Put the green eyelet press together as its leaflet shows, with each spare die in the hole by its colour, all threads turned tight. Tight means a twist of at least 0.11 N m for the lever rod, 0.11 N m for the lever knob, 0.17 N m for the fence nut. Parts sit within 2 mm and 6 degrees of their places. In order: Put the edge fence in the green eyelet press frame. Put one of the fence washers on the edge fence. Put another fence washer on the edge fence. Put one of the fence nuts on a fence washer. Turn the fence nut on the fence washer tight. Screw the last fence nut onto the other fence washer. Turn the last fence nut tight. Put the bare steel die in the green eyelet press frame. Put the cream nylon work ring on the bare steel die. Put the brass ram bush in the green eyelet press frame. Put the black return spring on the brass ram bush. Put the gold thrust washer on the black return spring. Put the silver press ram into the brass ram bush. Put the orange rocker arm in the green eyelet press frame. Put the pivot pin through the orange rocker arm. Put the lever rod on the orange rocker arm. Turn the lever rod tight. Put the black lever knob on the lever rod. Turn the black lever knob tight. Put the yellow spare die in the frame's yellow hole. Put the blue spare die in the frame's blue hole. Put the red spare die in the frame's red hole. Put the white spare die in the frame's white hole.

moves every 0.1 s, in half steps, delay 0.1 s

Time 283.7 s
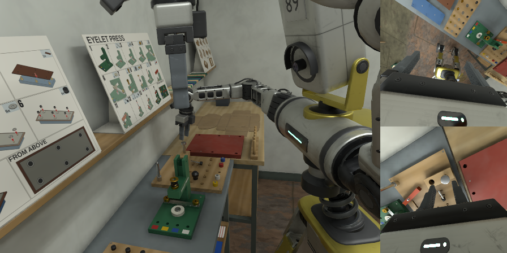C520 R481617525485599507546500589040e561561516 L494522346500600500495500600110e551494310

R497512503
hold
hold
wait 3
R498512501
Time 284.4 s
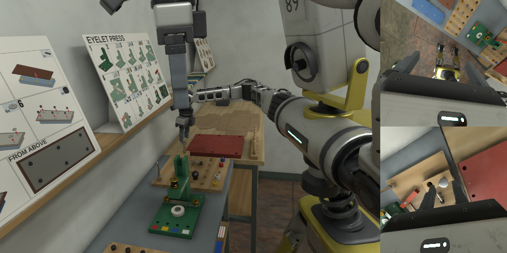C520 R481619526485599508546500589040e561561516 L494522346500600500495500600110e551494310

R496526501
R494530502
R496524501
R498512501
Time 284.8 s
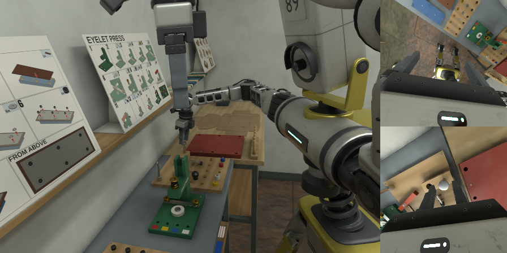C520 R480623526485599508546500589040e560561516 L494522346500600500495500600110e551494310

R500504500
hold
R500500500500500500460
hold
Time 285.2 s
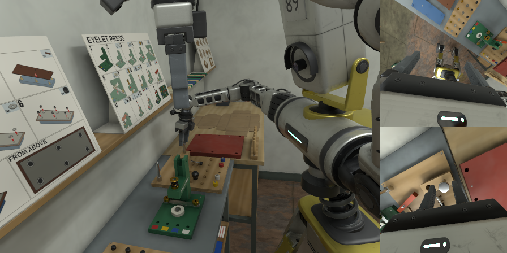C520 R480625526485599508546500589040e559561515 L494522346500600500495500600110e551494310

hold
hold
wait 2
R500478500
R500456500
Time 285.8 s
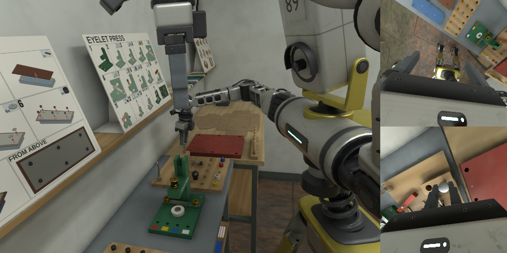C520 R480625526485599508546500589025e559561515 L494522346500600500495500600110e551494310

R501450494
R500456482
R498462450
R495464421498498501500
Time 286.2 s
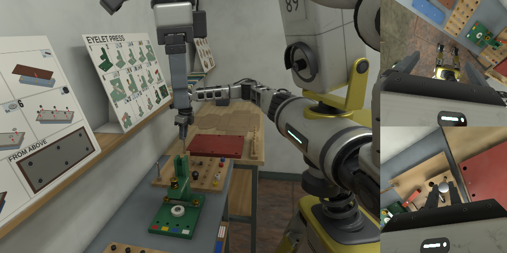C520 R480616525485599508546500589025e560561516 L494522346500600500495500600110e551494310

R491464404497498503500
R488464398497498503500
R485464398
R484464396500500503500
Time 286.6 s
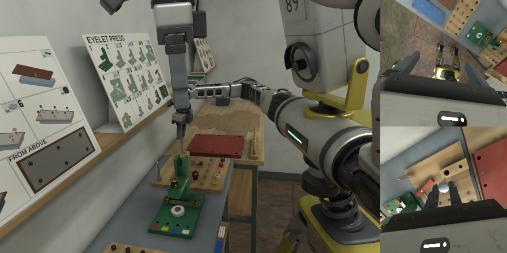C520 R478608506483598507545502589025e558560515 L494522346500600500495500600110e551494310

R483464398
R483466398e446472482
R483466398500502500500
R484466396
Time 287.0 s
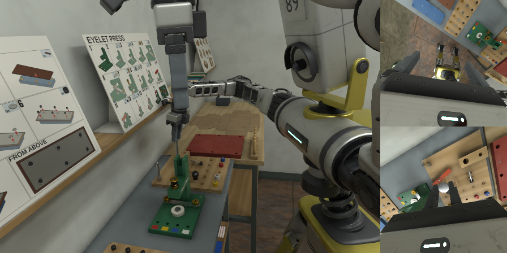C520 R475601484482598507545502589025e548556513 L494522346500600500495500600110e551494310

R487470397500502500500
R491470395502502499500
R496470394502504499500e437462456
R499472395
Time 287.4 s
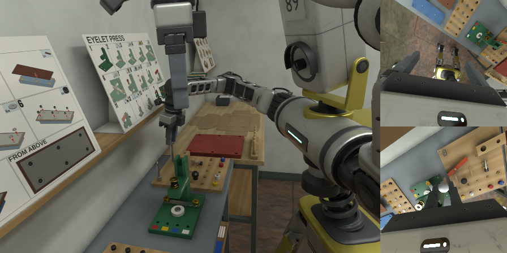C520 R472594461482598508547501588025e534550506 L494522346500600500495500600110e551494310

R504474395500504500500
R511478395500504497500
R516480401
R519486414497502497500
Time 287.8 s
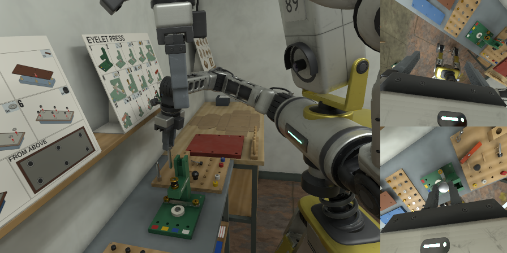C520 R473589439483598510549500587025e521542494 L494522346500600500495500600110e551494310

R517498445
R511508473499502498500
R504508492
R500504497
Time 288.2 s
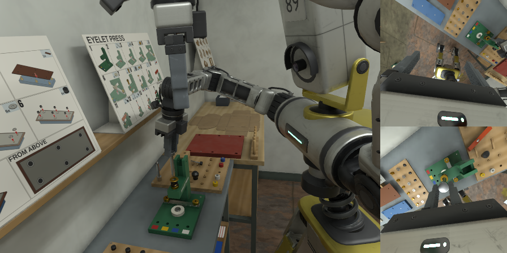C520 R476588426485598509551500586025e515540486 L494522346500600500495500600110e551494310

hold
hold
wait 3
R500502500
R500508500
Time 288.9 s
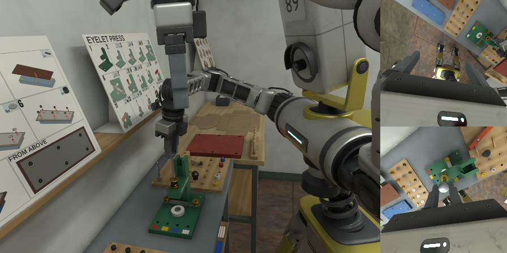C520 R476588425485598509551500586025e515540486 L494522346500600500495500600110e551494310

R500514500500498500500e503498503
R498514501
R500508500
hold
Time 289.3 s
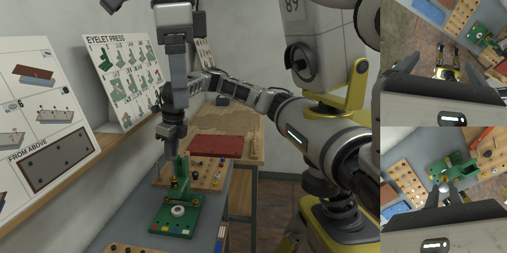C520 R476591426485598509550500587025e515540486 L494522346500600500495500600110e551494310

hold
hold
R500518500
R500538500
R500548500
